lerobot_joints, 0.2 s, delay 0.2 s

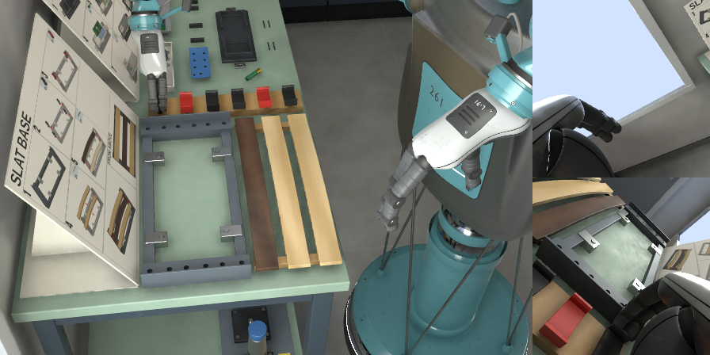R joints 76 62 -64 66 113 -76 -73, 544 -415 45, 0 0 -100, 35 94 0, 41, tips 15 20 124, 20 76 125, 4 76 125. L joints 118 53 -50 105 83 -115 46, 469 289 397, 0 0 -100, -100 0 0, 96, tips 15 12 123, 21 -106 124, 4 -106 125. Torso joints 230. Base. Camera 876 658 961, -33 -61 -72, -89 46 2
{"right_j1.pos": 76.5, "right_j2.pos": 62.4, "right_j3.pos": -63.8, "right_j4.pos": 66.1, "right_j5.pos": 113.2, "right_j6.pos": -76.3, "right_j7.pos": -72.9, "right_grip.pos": 43, "right_thumb_x.pos": 15.4, "right_thumb_y.pos": 19.8, "right_thumb_z.pos": 124.2, "right_index_x.pos": 20.1, "right_index_y.pos": 76.1, "right_index_z.pos": 125.1, "right_middle_x.pos": 4.1, "right_middle_y.pos": 76.2, "right_middle_z.pos": 125.0, "left_j1.pos": 117.8, "left_j2.pos": 52.9, "left_j3.pos": -50.3, "left_j4.pos": 104.7, "left_j5.pos": 83.3, "left_j6.pos": -115.0, "left_j7.pos": 46.1, "left_grip.pos": 100, "left_thumb_x.pos": 15.2, "left_thumb_y.pos": 12.0, "left_thumb_z.pos": 123.1, "left_index_x.pos": 21.2, "left_index_y.pos": -105.7, "left_index_z.pos": 124.2, "left_middle_x.pos": 4.1, "left_middle_y.pos": -106.2, "left_middle_z.pos": 125.3, "t1.pos": 229.6, "forward.pos": 0.0, "left.pos": 0.0, "turn_left.pos": 0.0}

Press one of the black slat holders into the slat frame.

{"right_j1.pos": 79.5, "right_j2.pos": 65.0, "right_j3.pos": -62.3, "right_j4.pos": 71.8, "right_j5.pos": 111.4, "right_j6.pos": -76.1, "right_j7.pos": -62.7, "right_grip.pos": 28, "right_thumb_x.pos": 19.2, "right_thumb_y.pos": 59.5, "right_thumb_z.pos": 108.8, "right_index_x.pos": 19.8, "right_index_y.pos": 47.0, "right_index_z.pos": 116.1, "right_middle_x.pos": 5.0, "right_middle_y.pos": 59.3, "right_middle_z.pos": 120.0, "left_j1.pos": 117.8, "left_j2.pos": 52.9, "left_j3.pos": -50.3, "left_j4.pos": 104.7, "left_j5.pos": 83.3, "left_j6.pos": -115.0, "left_j7.pos": 46.1, "left_grip.pos": 100, "left_thumb_x.pos": 15.2, "left_thumb_y.pos": 12.0, "left_thumb_z.pos": 123.1, "left_index_x.pos": 21.2, "left_index_y.pos": -105.7, "left_index_z.pos": 124.2, "left_middle_x.pos": 4.1, "left_middle_y.pos": -106.2, "left_middle_z.pos": 125.3, "t1.pos": 229.7, "forward.pos": -0.1, "left.pos": -0.1, "turn_left.pos": 0.0}
